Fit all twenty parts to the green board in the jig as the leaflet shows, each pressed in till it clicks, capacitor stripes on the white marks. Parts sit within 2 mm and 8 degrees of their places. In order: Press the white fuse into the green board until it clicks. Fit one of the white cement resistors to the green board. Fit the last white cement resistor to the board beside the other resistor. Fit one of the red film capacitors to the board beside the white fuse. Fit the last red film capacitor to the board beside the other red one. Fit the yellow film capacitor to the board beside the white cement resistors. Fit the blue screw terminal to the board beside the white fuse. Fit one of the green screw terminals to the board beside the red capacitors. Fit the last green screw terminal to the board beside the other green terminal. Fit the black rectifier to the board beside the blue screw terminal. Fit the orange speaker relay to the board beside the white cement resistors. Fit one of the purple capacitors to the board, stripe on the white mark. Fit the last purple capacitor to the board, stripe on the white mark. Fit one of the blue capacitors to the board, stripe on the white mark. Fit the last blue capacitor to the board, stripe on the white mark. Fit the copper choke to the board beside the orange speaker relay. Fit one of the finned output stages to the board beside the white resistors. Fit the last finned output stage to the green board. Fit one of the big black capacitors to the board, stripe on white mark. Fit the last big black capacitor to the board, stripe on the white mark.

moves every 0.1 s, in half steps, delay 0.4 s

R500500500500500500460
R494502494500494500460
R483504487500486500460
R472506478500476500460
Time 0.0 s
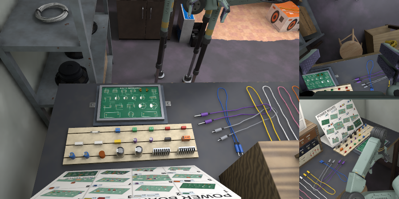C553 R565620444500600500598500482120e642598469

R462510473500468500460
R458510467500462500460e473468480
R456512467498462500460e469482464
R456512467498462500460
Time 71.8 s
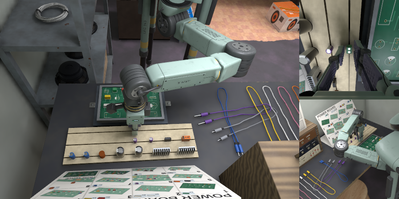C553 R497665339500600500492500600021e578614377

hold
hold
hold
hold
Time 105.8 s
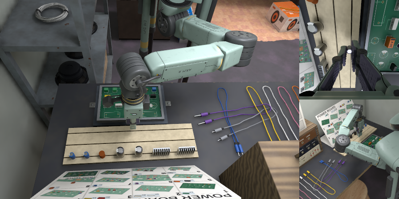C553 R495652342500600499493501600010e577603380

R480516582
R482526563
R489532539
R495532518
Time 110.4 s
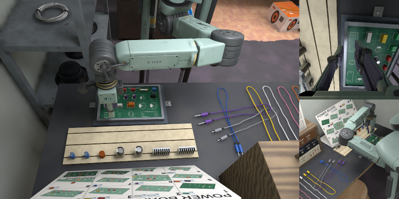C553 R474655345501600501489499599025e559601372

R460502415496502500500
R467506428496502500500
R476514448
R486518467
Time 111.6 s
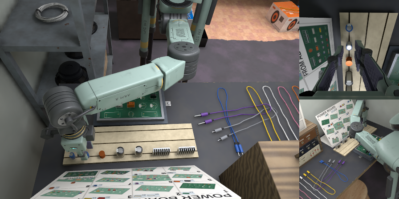C553 R459658314500600500492500600025e532609366

R498516500
hold
hold
hold
R500500500500500500475
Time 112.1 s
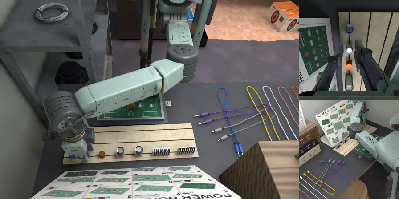C553 R459663313501600501492499600025e531611366

hold
hold
hold
hold
hold
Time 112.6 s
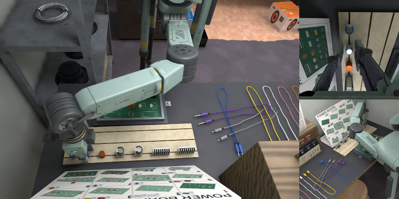C553 R459663313501600501492499600023e531611366

hold
hold
hold
hold
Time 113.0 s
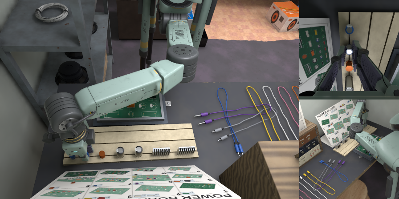C553 R459663313501600501492499600014e531611366

R500498500
R502484500
R504466506
R520448527
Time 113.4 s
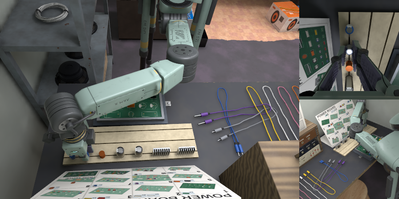C553 R459663313501600501492499600013e531611366

R536444552
R551456571
R560476582
R564492586
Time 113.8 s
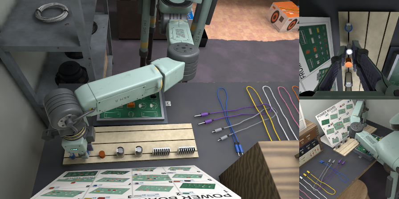C553 R461657316501600501492500600013e534608367

R567498589502502500500
R565498590
R565500590
R564500588
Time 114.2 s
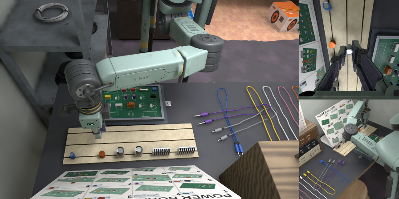C553 R472651332501600499492501600013e553602371

R564500588
R565500590502500500500e577504543
R562502588
R558512580
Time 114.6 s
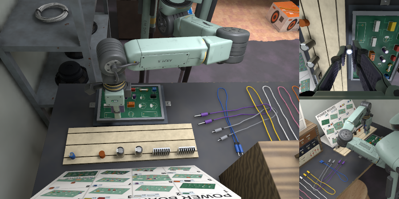C553 R486651350500600499493501600013e571599378

R551520571
R536530550
R520534529
R507530512
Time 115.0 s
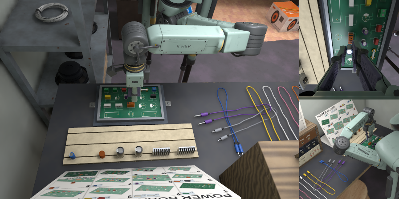C553 R499652368500600499493501600013e586600388

R502518504
R500508500
hold
hold
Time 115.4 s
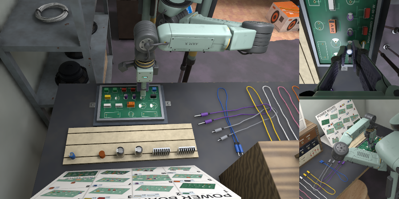C553 R504658375501600500493500600013e592603391

hold
R502500500500500502500
R502502500498500504500
R502506500
R500508500
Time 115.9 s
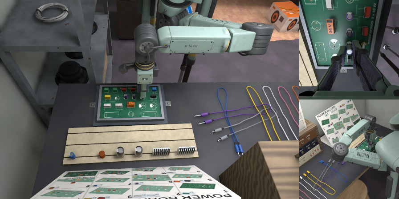C553 R504659375501600500493500600013e592603391

R500510500
R500510500
R500512500
R500512500
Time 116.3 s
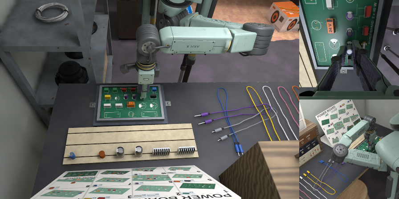C553 R504660375499600499493501600013e594604392

R500512500
R500516500
R500516500
hold
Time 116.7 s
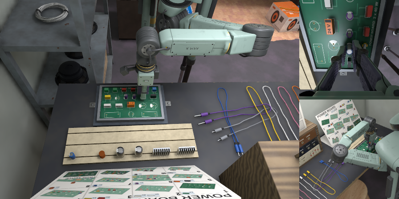C553 R504662375499600499493501600013e594605392

R500508500
R500502500
R500500500
hold
hold
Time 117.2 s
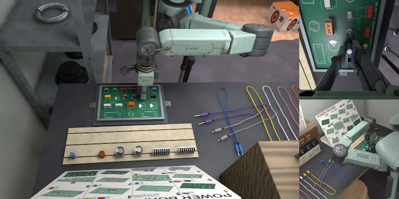C553 R504662375499600499493501600013e594605391

R502500500500500500512
hold
hold
hold
hold
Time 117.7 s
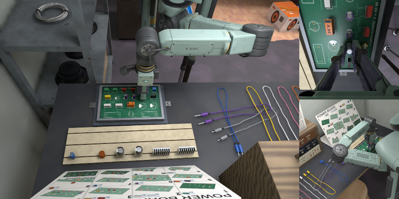C553 R504662375499600499493501600014e594605391

hold
R498490500
R498472500
R485464483
R461470455
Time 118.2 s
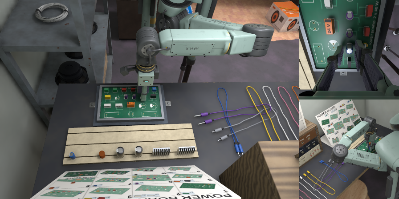C553 R504662375499600499493501600025e594605392

R439482430
R426492419
R426498417500500500500
R424500415
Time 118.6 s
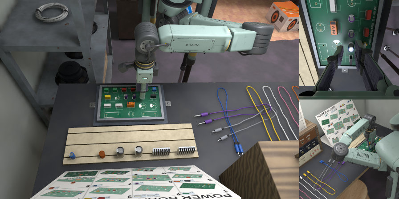C553 R501656371499600499493501600025e590602389

R424502415
R424502415498498500500
R426500417
R426500417
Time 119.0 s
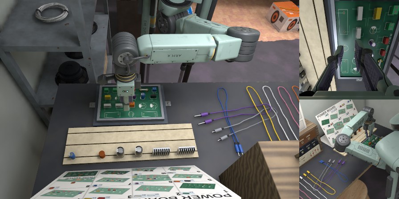C553 R485655354499600501493499600025e572602378

R424502413498500500500
R424502413
R428502419
R432502425496500500500
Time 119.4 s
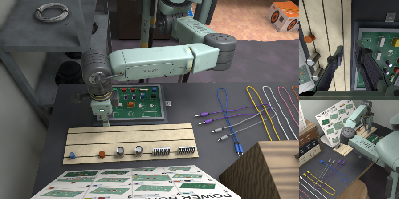C553 R471655339500600501493499600025e558603372

R443508436
R458514451
R476518470
R489516487
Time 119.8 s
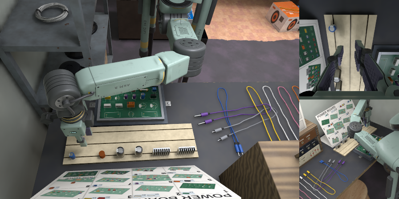C553 R454655320500600502492498600025e529607367

R498512496
hold
hold
hold
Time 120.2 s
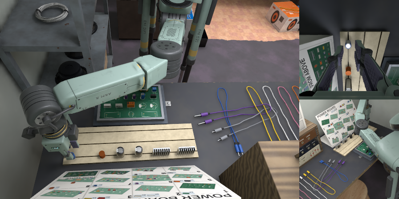C553 R448658313500600501492499600025e518610367

R500514498
R498526498
R498528500
R500516500
R500506500
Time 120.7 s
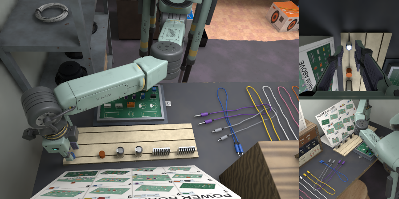C553 R448659313500600500493500600025e519610367

hold
R500500500
hold
R500500500500500500475
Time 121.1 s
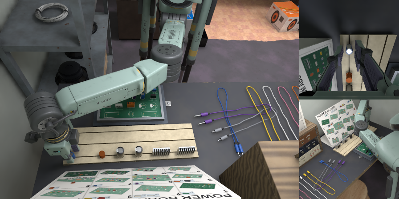C553 R448663313500600500492500600025e520612367

R500500500
hold
hold
hold
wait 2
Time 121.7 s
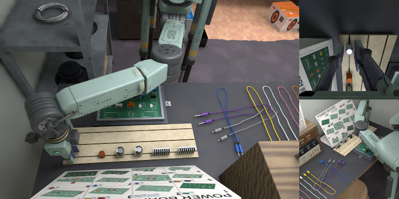C553 R448663313500600500492500600017e520612367

hold
hold
hold
R500496500
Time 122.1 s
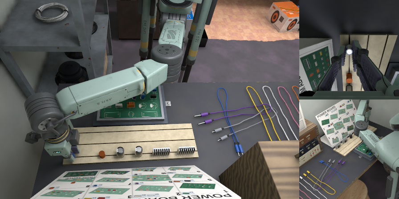C553 R448663313500600500492500600014e520612367

R500482500
R503466508
R517458535
R533460564
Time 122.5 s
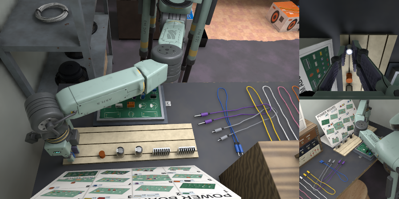C553 R448663313500600500492500600013e520612367

R546472583
R549488595
R551498599
R551500599
